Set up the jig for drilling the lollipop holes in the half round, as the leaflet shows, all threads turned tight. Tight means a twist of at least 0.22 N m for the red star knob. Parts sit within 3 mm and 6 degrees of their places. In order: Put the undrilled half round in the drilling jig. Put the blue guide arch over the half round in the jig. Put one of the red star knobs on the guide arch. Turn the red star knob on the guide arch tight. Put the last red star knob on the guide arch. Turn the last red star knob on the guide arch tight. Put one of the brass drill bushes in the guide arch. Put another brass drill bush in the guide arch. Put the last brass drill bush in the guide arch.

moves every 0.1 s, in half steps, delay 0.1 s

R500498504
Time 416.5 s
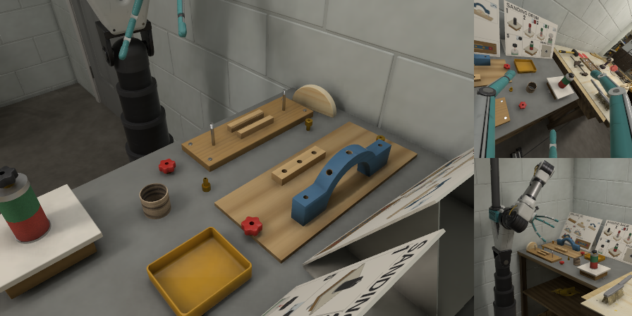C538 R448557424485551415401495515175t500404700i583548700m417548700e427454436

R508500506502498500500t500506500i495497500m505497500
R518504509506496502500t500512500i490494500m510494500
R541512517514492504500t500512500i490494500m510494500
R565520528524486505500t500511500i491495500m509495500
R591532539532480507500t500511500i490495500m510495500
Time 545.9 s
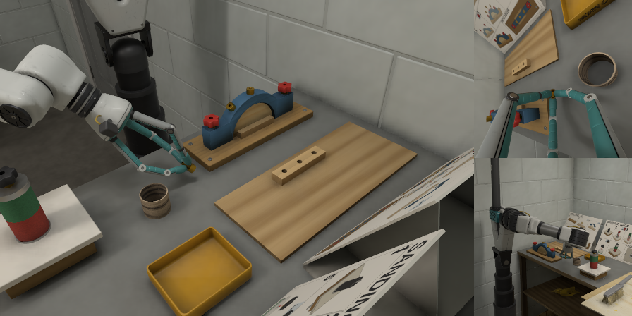C538 R468616397571571504429569514005t500491699i507504700m492504699e331538395

R484514507487492466500
R488512506489494470500
R490512506489494474500
R490510506491496478500
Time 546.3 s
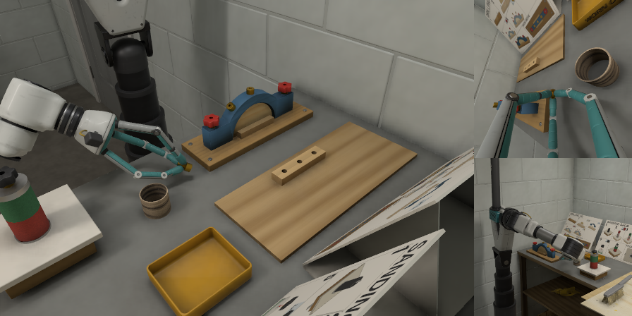C538 R465618399585553505447585504004t500491699i507504700m492504699e321549404

R492508504491498482500
R496504504494500486500
R498502504
hold
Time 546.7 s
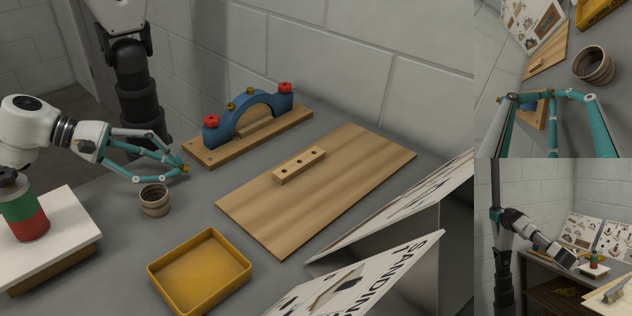C538 R463620399590544505456590499004t500491699i507504700m492504699e315560413

hold
hold
hold
hold
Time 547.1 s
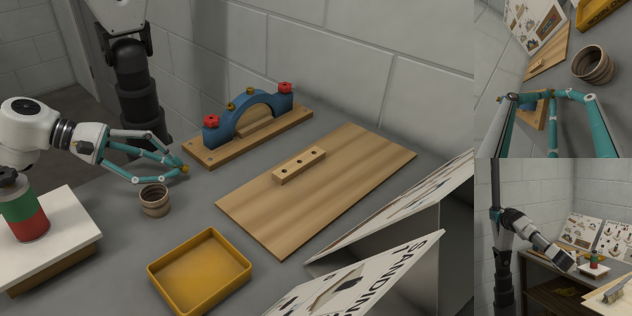C538 R463620399590543504457591499004t500491699i507504700m492504699e315562415

hold
hold
R504494504
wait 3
R502504502500498500500
R502510502
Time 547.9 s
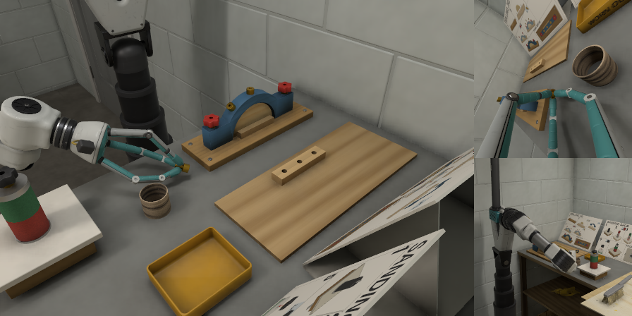C538 R463619399590542504458591499004t500491699i507504700m492504699e315562415

R502516502500498498500
R502520502
R502518504
R502512502
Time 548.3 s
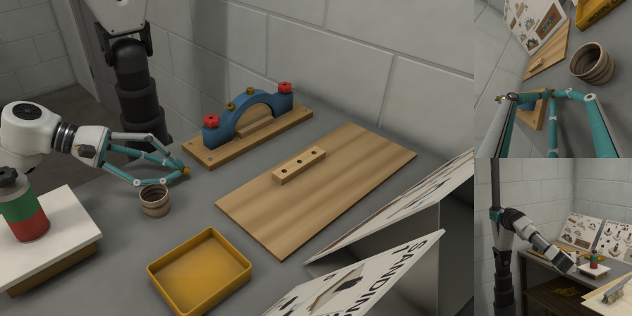C538 R463622399591542505458591498004t500491699i507504700m492504699e315564416

R502506502
hold
hold
hold
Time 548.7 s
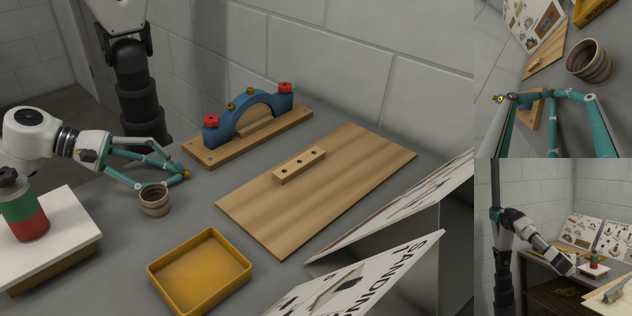C538 R463624399591542505459591498004t500491699i508504700m493504699e315566417

Rt500506498i492495497m508496497
Rt500501500i499500500m500500501
Rt500499500i501500500m499501500
Rt500498500i501500500m499501500
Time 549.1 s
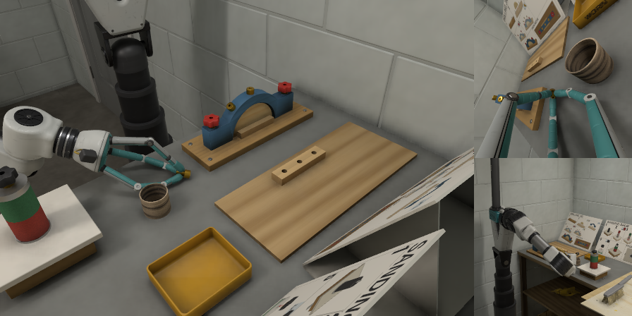C538 R463624399591542505459591498006t500491699i508505700m492505700e315566417

Rt500498500i502501500m499501499
Rt500497500m498501500
Rt500494500i506503499m495503499
Ri505503499m495503500
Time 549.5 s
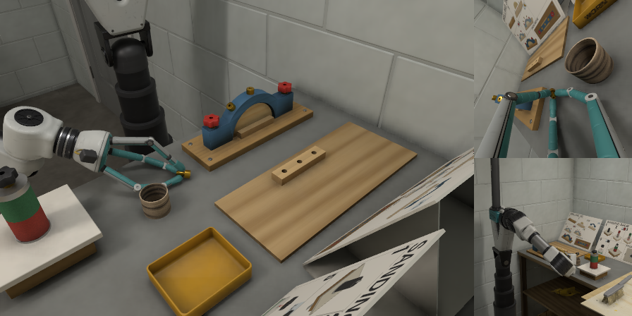C538 R463624399591542505458591498011t500488699i510506700m490506700e315566417

hold
Ri501501500
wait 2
R496496502
R490492502
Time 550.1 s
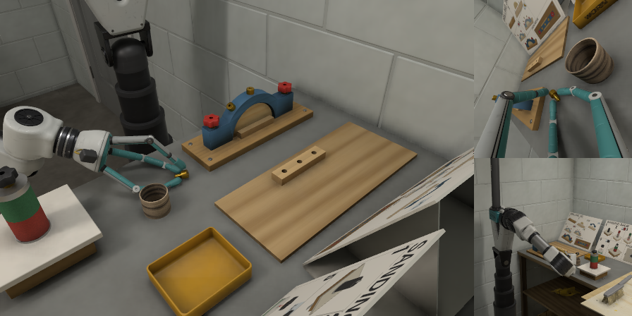C538 R463624399591542505458591498021t500483699i515508699m485509699e315566417

R482488503
R474484501
R472482501
R476484501498500502500
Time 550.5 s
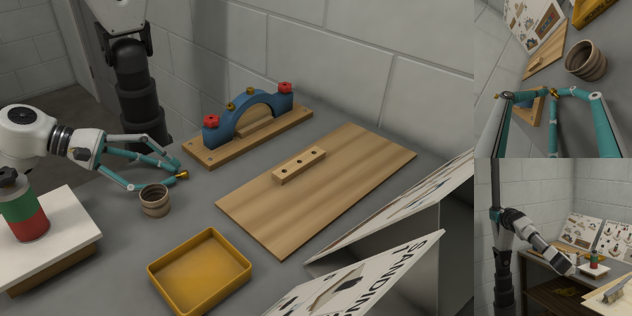C538 R460622399591542505458591498022t500483699i515509699m485509700e313565418

R484484503496500504500t500495500i504503500m496502500
R490486502494502510500
R496484504492504514500
R498484504491506516500
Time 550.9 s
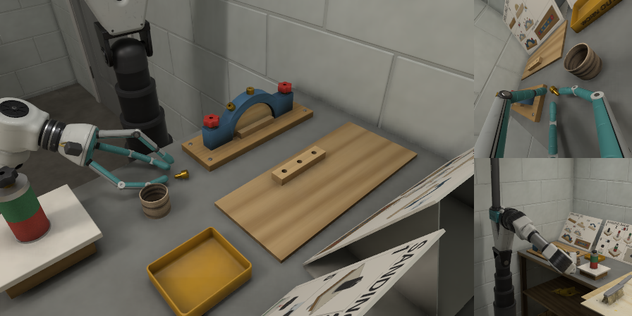C538 R457621399590544504456590497030t500478699i518511699m482511700e311560418

R502484504491506516500i501500500
R502486504490506514500
R506486508492504512500
R506488508494504510500
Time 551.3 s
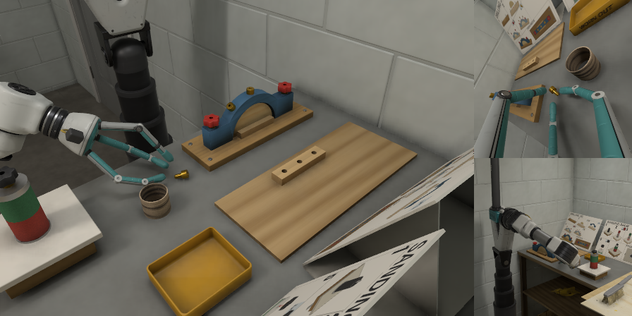C538 R457619399586552498448585494032t500478699i519511699m481511700e313550411

R504488508494504510500e529434461
R504490508494504510500e525442467
R504490506494506512500e519456475
R506492506494506512500e510486490
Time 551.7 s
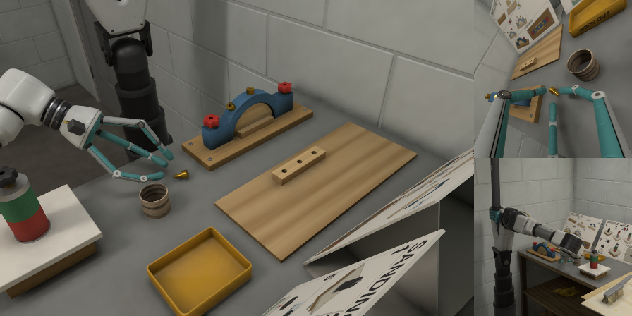C538 R457618399583555495445583492032t500478699i520511699m481511700e317540405

R508492504492508514500
R510490506491510518500
R514486506487512524500
R518482505485516533500
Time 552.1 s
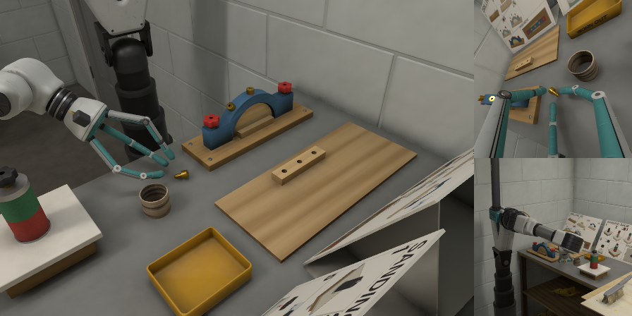C538 R457618399578561489438578492032t500478699i520511699m481511700e318539404

R522478503485518539500
R526476503488518544500
R530476503494516550500
R532478503502512554500
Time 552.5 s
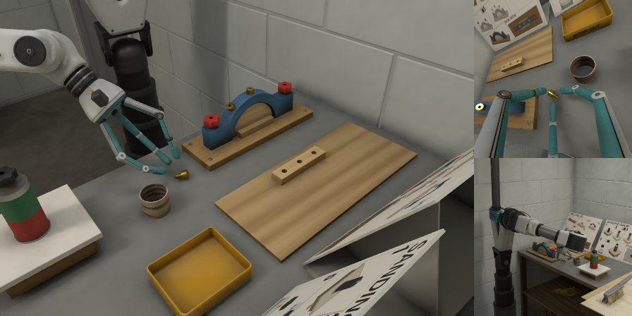C538 R460616399563575479423563493032t500478699i520511699m481511700e328541397

R534482501508506556500e638478439
R532486501516500555500e632470449
R532488501520494553500
R530490501524490551500
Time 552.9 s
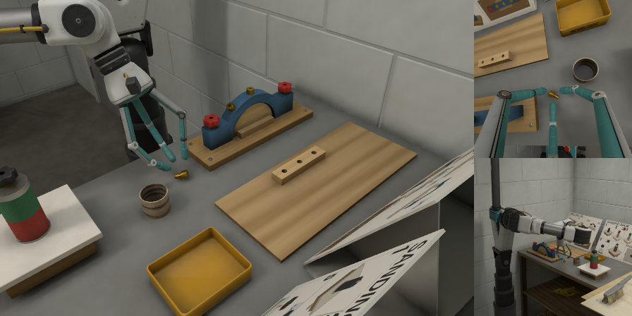C538 R463615398538591481408538498032t500478699i520511699m481511700e349539387

R530494501524488549500
R528498501524488545500
R524500501519490539500
R520500501513492528500
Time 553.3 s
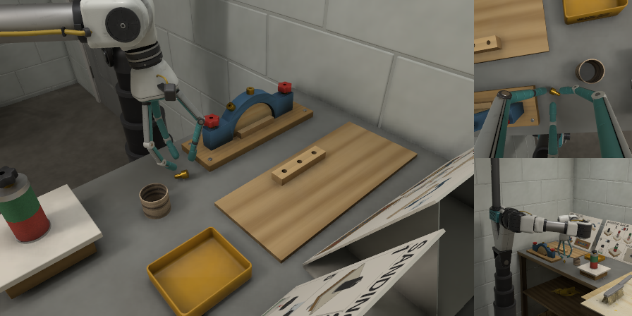C538 R466615399513599495401513495032t500478699i520511699m481511700e369535383

R512500504509494518500
R506498504
hold
R500498502500500502500
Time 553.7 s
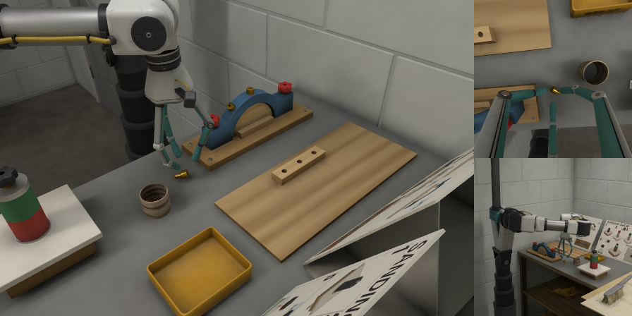C538 R467615399503600501400503492032t500478699i520511699m481511700e378535382

hold
hold
R502504502498500504500
R504514504498498506500
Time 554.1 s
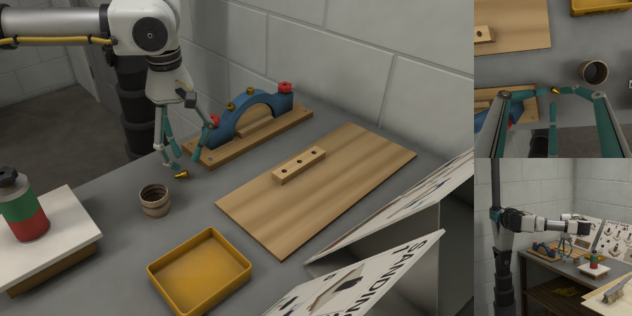C538 R467615399502600501400502492032t500478699i520511699m481511700e379535382

R508526504496496510500
R510536504496496510500
R510540504
R510538504498498506500
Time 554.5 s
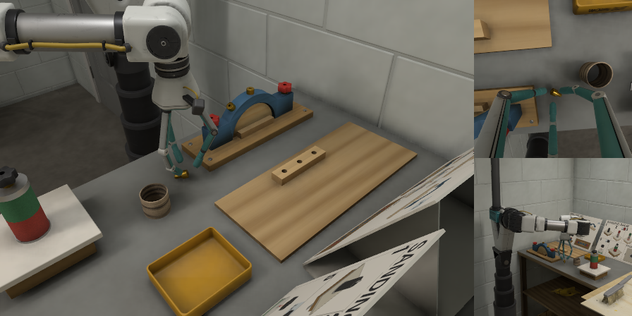C538 R468619399497600499400497491032t500478699i520511699m481511700e383536382

R508530506
R508522504
R504512504500500500500
hold
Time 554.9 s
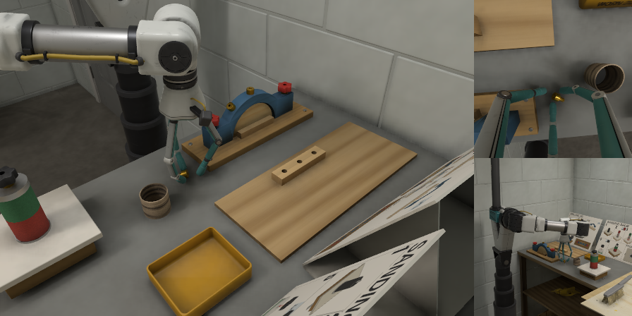C538 R469624399495600499401495490032t500478699i520511699m481511700e386539383

hold
Rt500502500i498499500m503499500
Rt500504500i496498500m505497500
Rt500504500i496498500
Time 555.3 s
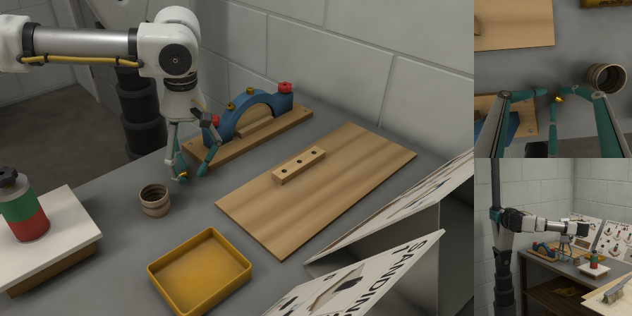C538 R469625400496600499401496490029t500479699i519511699m483510700e386539383

Rt500504500i496498500m505497500
Rt500504500i496498500
Rt500501500i500499500m501500500
Rt500503499i495497498m506497498
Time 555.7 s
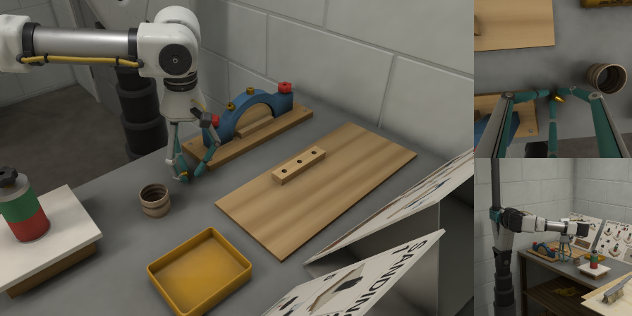C538 R469625400496600499401496490019t500485699i515508700m487507700e386539383

Rt500507497i489494496m512494495
Rt500511495i483491493m518490492
Rt500509497
Rt500504499m516495494
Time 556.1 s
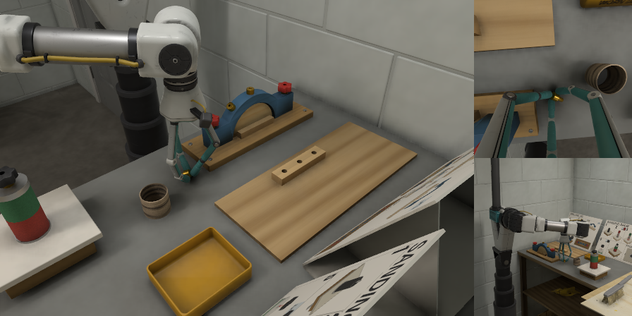C538 R469625400496600499401496490010t500492696i514504698m489502698e386539383

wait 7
R498498502
hold
Ri484496494
R500500502
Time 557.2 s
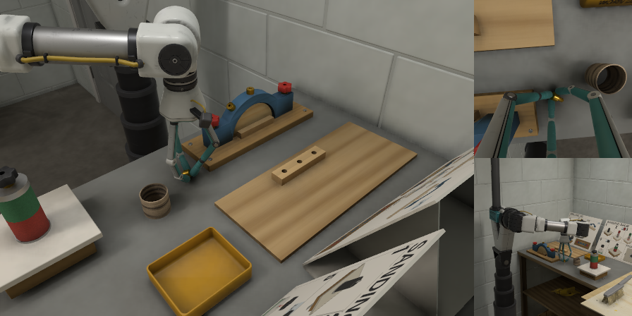C538 R469625399496600499401496490010t500492696i514504698m489502698e386539383

Rm517496494
hold
Ri484496495
R500492502
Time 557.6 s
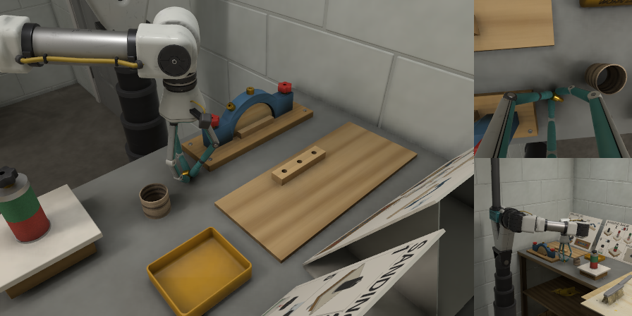C538 R469625399496600499401496490010t500492696i514504698m489502698e386539383

R500484502
R502466504498500498500
R504446508498500492500
R509424516493498484500
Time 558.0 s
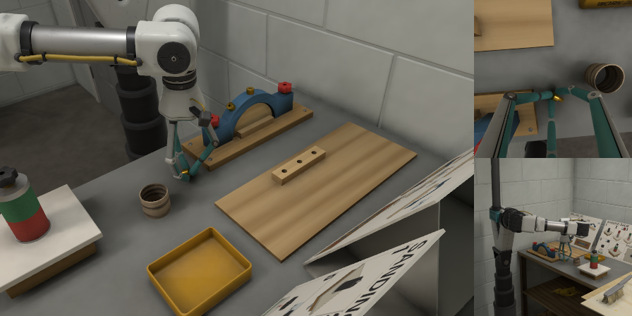C538 R469623399496600499401496490010t500492696i514504698m489502698e386539383

R513406526489496472500
R521398537485492463500
R528398549482492455500
R536404559480490451500m517497494e452466498
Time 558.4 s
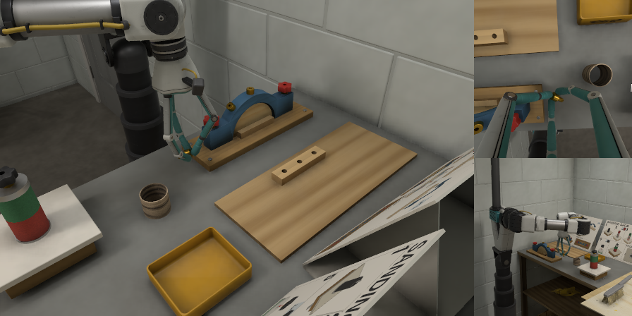C538 R472611402508599494401508488010t500492696i514504698m489502698e380533382

R544410566478490449500
R557418578476488449500
R567424590478488449500m517496494
R580432599478486453500
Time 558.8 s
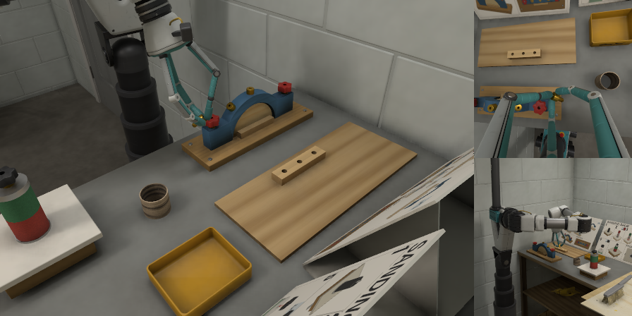C538 R480596410535592484407532481010t500493696i514504698m489503698e376528382

R590440609483484459500
R598456617487482466500i483496495e604498508
R604472620491480474500e619506516
R602496618495478482500i483496494e619514522
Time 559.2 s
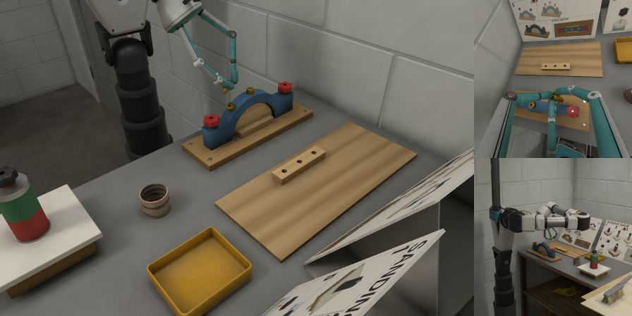C538 R495585426557579479419550469010t500493696i514504698m489503698e388527382

R598520615500478488500e613530528
R584544599504480492500
R565564582504482494500
R540568559504486494500
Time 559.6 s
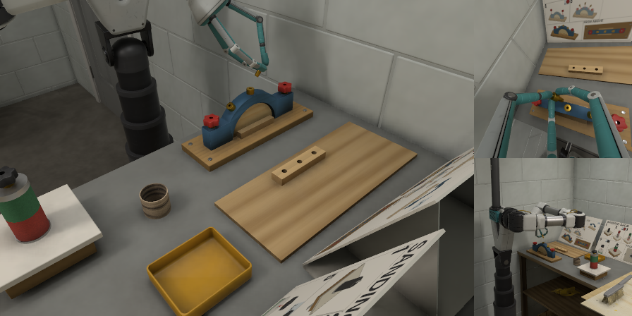C538 R511586444566574485428556460010t500493696i514505698m489503698e408530387

R521558537502488496500
R507540520
R502520510500496498500
Rm517497494
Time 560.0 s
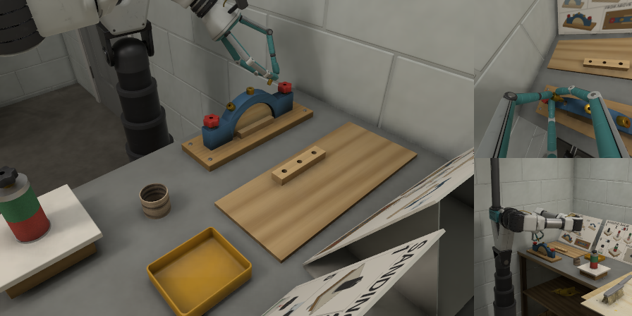C538 R517596452568573490432558456010t500493696i514505698m489503698e412538389

hold
hold
R498504502
R498508500
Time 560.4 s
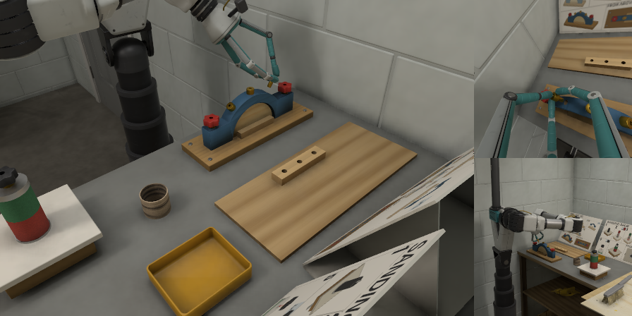C538 R517597452569572491433559455010t500493696i514505698m489503698e412539389

R496512500
R496512498498500502500
R496512498
R496510496
